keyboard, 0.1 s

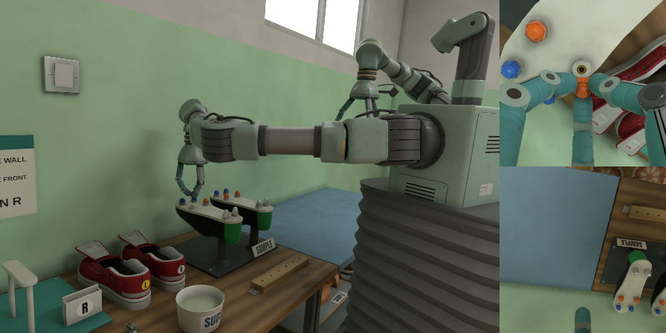R 373 39 1130, 0 100 0, -86 0 -51, 142, tips 0 -82 147, 71 41 147, -71 41 147. L -160 268 1019, 1 100 0, 60 -1 -80, 12, tips 0 14 146, 13 -7 146, -11 -6 146. Base. Camera 483, 1 17 99, 100 -6 0

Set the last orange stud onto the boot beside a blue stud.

L> x12
